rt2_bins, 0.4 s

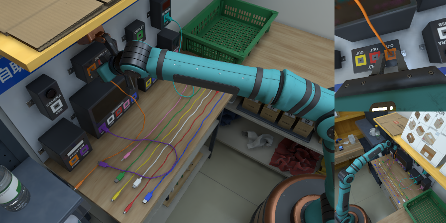R 1037 107 302, 80 -13 -59, 16 99 0, 30. Camera 551 615 906, 26 -57 -78, -91 -42 0

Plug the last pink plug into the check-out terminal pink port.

0 63 142 132 122 128 169 177
